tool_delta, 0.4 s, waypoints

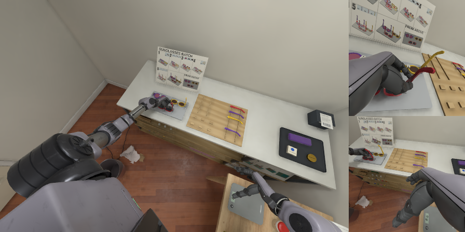R 268 583 -41, -57 82 -3, 44 34 83, 96, tips 15 -12 123, 26 105 124, 5 106 125, -16 106 122, -40 102 103. L -23 833 473, 77 57 -29, -21 -19 -96, 2, tips 14 -33 124, 21 -55 125, 5 -45 63, -12 -43 56, -28 -40 51. Base. Head 46 65. Camera 1727, 0 91 42, 100 0 0

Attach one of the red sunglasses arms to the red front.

R501500500t500500500i500500500r500500500 L497499502500500500498t505473489i498526486m500500501r500501500l500500500 B500500500
